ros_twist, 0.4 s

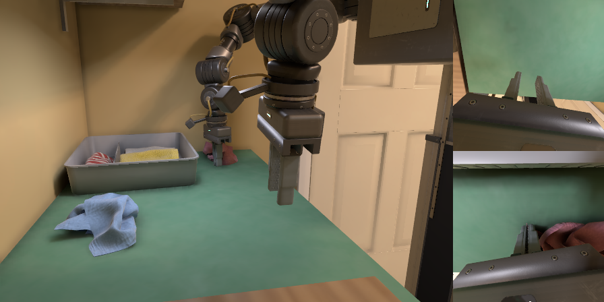R 477 -345 14, -3 -1 -100, 31 -95 0, 2. L 472 258 141, 0 -14 -99, 2 -99 14, 30. Base. Camera 617 674 301, -16 -96 -24, -99 16 0

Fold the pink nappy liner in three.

right_twist: {linear: {x: 0.000, y: 0.005, z: 0.006}, angular: {x: -0.03, y: 0.00, z: -0.02}}
right_gripper: {position: 0.005}
left_twist: {linear: {x: -0.001, y: -0.003, z: 0.001}, angular: {x: -0.01, y: 0.00, z: 0.03}}
left_gripper: {position: 0.030}
cmd_vel: {linear: {x: 0.000, y: 0.000}, angular: {z: 0.000}}
